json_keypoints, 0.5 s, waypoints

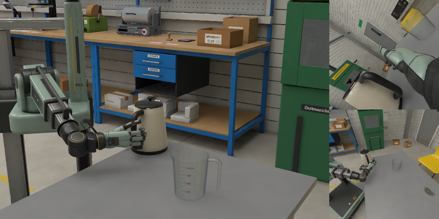R 411 394 138, -75 66 2, 67 75 0, 0, tips 64 96 80, 23 81 105, 5 84 111, -14 79 106. Camera 1891 243 662, -94 17 -29, 18 98 0
{"arm": {"points": [500.9, 314.2, 134.7, 404.6, 386.5, 137.6, 417.9, 401.4, 137.6], "thumb": [64.3, 95.7, 79.6], "index": [22.9, 80.7, 105.2], "middle": [4.8, 84.1, 111.2], "ring": [-13.6, 78.6, 106.0]}}

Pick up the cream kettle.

{"arm": {"points": [445.4, 321.8, 137.2, 349.0, 393.9, 141.0, 362.6, 409.2, 140.9], "thumb": [64.3, 95.7, 79.7], "index": [23.1, 80.7, 104.4], "middle": [4.8, 84.0, 111.1], "ring": [-13.2, 78.7, 106.0]}}
